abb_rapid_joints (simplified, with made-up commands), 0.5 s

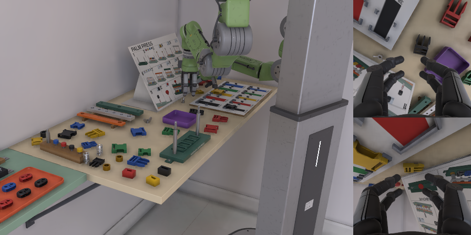R joints -9 8 -13 101 -4 -62 -44, 608 -185 54, 71 -17 -68, 24 97 0, 51, tips 18 -32 147, 18 35 147, -18 31 147, -18 -31 147. L joints -25 -9 48 66 49 -134 40, 457 24 92, 0 0 -100, -83 56 0, 34, tips 19 25 147, 18 -25 147, -18 -25 147, -18 25 147. Torso joints 784. Base. Camera -837 1175 657, 71 -60 -37, -63 -77 4
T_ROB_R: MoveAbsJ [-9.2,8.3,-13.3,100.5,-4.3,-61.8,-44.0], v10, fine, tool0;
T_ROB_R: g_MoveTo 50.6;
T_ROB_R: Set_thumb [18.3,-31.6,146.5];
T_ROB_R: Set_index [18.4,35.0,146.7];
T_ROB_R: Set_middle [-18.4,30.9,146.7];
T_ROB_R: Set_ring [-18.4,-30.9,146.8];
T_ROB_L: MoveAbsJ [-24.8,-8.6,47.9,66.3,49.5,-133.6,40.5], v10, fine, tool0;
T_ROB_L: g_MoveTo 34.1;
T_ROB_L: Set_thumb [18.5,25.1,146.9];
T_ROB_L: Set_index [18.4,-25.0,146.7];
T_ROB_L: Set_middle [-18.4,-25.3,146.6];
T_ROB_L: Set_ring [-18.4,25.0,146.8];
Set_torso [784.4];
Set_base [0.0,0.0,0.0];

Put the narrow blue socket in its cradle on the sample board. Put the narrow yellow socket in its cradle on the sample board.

T_ROB_R: MoveAbsJ [-6.0,11.9,-5.7,105.7,43.3,-127.9,-30.6], v300, fine, tool0;
T_ROB_R: g_MoveTo 29.1;
T_ROB_R: Set_thumb [18.3,-23.6,145.9];
T_ROB_R: Set_index [18.4,23.0,145.6];
T_ROB_R: Set_middle [-18.4,22.3,145.6];
T_ROB_R: Set_ring [-18.4,-21.8,145.8];
T_ROB_L: MoveAbsJ [-24.8,-8.5,47.9,66.2,49.4,-133.6,40.4], v10, fine, tool0;
T_ROB_L: g_MoveTo 34.4;
T_ROB_L: Set_thumb [18.5,24.8,146.6];
T_ROB_L: Set_index [18.4,-24.6,146.7];
T_ROB_L: Set_middle [-18.4,-25.6,146.7];
T_ROB_L: Set_ring [-18.4,25.4,146.9];
Set_base [-0.1,0.0,0.0];
